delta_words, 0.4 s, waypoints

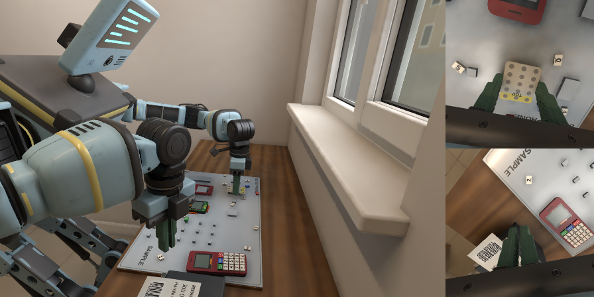R -94 346 405, 0 100 0, 60 0 80, 6. L 67 429 793, 0 100 0, 12 0 99, 50. Base. Camera 460, 2 34 94, 100 -4 0

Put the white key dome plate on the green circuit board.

R right 0 open 2 L left 35 up 28 near 19 tipaway 0 close 6 B500500500
